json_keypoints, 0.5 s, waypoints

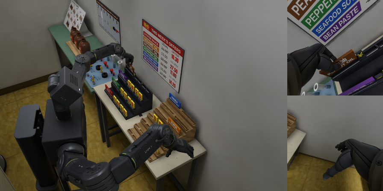R 528 -226 406, 0 0 -100, 100 0 0, 81, tips 13 -10 103, 18 89 104, 3 90 105, -11 90 102, -24 88 86. L 451 723 222, 5 -4 -100, -93 -36 -3, 0, tips 13 -28 105, 14 -45 106, 5 -37 58, -9 -35 52, -18 -34 47. Base. Camera 251 -849 1344, 14 73 -67, 98 -19 0
{"right": {"points": [528.0, -225.7, 525.9, 477.6, -225.8, 405.9, 578.2, -225.7, 405.8], "thumb": [12.5, -10.3, 103.3], "index": [17.7, 89.0, 104.3], "middle": [3.3, 89.6, 105.3], "ring": [-10.5, 89.9, 102.2], "little": [-23.7, 87.8, 85.8]}, "left": {"points": [445.1, 727.8, 341.6, 441.5, 719.1, 221.5, 460.5, 726.3, 222.2], "thumb": [13.2, -28.2, 104.6], "index": [13.6, -45.2, 106.0], "middle": [5.2, -36.9, 58.0], "ring": [-8.6, -34.5, 51.6], "little": [-17.7, -33.9, 46.7]}, "base": [0.0, 0.0, 0.000]}

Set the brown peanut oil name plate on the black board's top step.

{"right": {"points": [527.9, -226.0, 525.9, 477.5, -225.8, 405.9, 578.1, -225.8, 405.8]}, "left": {"points": [443.2, 732.2, 331.6, 441.6, 718.9, 211.9, 460.3, 726.1, 212.6], "thumb": [14.2, -33.9, 103.1], "index": [14.1, -42.8, 104.4], "middle": [5.1, -36.9, 57.9], "ring": [-8.9, -33.8, 52.1], "little": [-17.3, -34.0, 46.6]}, "base": [-0.1, 0.1, 0.000]}
